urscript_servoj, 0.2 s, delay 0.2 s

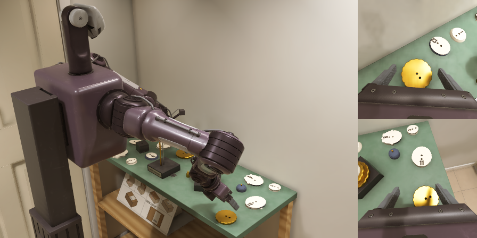R joints 76 79 -122 126 -14 -46 -69, 414 -296 61, 56 -6 -82, -12 -99 -1, 89. L joints 86 39 -123 85 -19 -6 -82, 612 144 52, 46 -34 -82, -60 -80 0, 104. Torso joints 785. Base. Camera -513 -1117 948, 60 69 -41, 75 -66 -3
servoj([1.3188, 1.3855, -2.1334, 2.1922, -0.2391, -0.8087, -1.2068]) # right
rq_move(49) # right
servoj([1.4951, 0.6775, -2.1520, 1.4753, -0.3393, -0.1020, -1.4275]) # left
rq_move(15) # left
set_torso([0.785])
set_base([0.000, 0.000, 0.0000])

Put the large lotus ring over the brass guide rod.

servoj([1.2383, 1.1577, -1.8839, 2.1402, -0.9660, -1.0051, -0.2107]) # right
servoj([1.4846, 0.6731, -2.1529, 1.4672, -0.3281, -0.1046, -1.4299]) # left
set_base([0.000, 0.000, -0.0004])
